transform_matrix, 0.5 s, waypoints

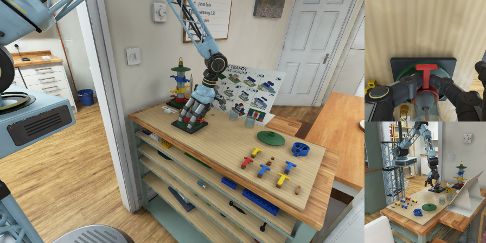R 626 -344 73, -3 22 -98, -95 31 9, 5, tips 0 -14 175, 30 95 176, 0 14 178, -30 94 176. Camera -103 -609 471, 79 38 -48, 44 -90 1
matrix: -0.318 -0.948 -0.025 0.626 -0.927 0.305 0.218 -0.344 -0.199 0.093 -0.976 0.073; gripper: 0.005; thumb: 0.000 -0.014 0.175; index: 0.030 0.095 0.176; middle: 0.000 0.014 0.178; ring: -0.030 0.094 0.176

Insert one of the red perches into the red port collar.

matrix: -0.318 -0.948 -0.025 0.626 -0.927 0.306 0.217 -0.344 -0.198 0.092 -0.976 0.068; gripper: 0.000; thumb: 0.000 -0.002 0.170; index: 0.030 0.095 0.177; middle: 0.000 -0.007 0.168
